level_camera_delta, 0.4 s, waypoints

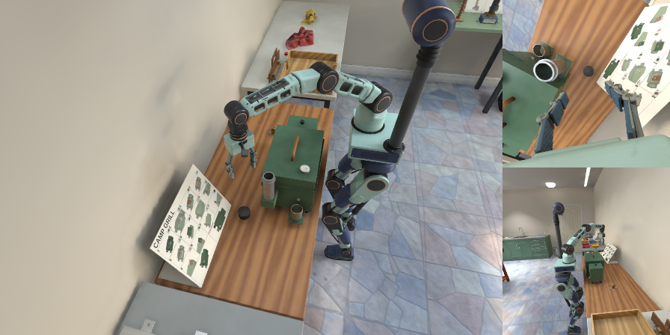R -80 971 888, 1 100 2, -86 1 -51, 86. Base. Camera 1304, -3 74 68, 100 5 0

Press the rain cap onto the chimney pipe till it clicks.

R484663503500471501500 B500500500
